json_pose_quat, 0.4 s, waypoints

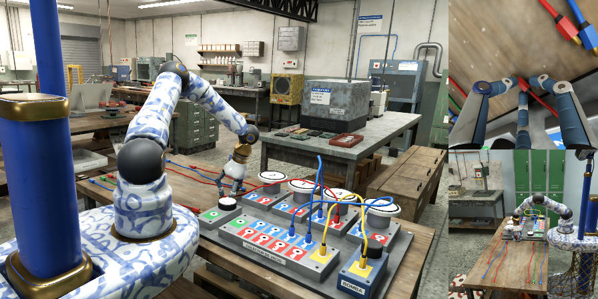R 498 93 879, -10 27 -96, 35 -89 -29, 23, tips 0 -19 146, 18 10 146, -18 10 147. Base. Camera -371 -610 1363, 74 62 -26, 64 -76 3
{"arm": {"position": [0.498, 0.093, 0.879], "rotation": [0.144, -0.972, -0.185, 0.025], "gripper": 0.023, "thumb": [0.000, -0.019, 0.146], "index": [0.018, 0.010, 0.146], "middle": [-0.018, 0.010, 0.147]}, "base": [0.000, 0.000, 0.000]}

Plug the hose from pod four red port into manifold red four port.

{"arm": {"position": [0.497, 0.100, 0.876], "rotation": [0.184, -0.965, -0.184, 0.033], "gripper": 0.016, "thumb": [0.000, -0.020, 0.146], "index": [0.012, 0.007, 0.146], "middle": [-0.012, 0.007, 0.147]}}
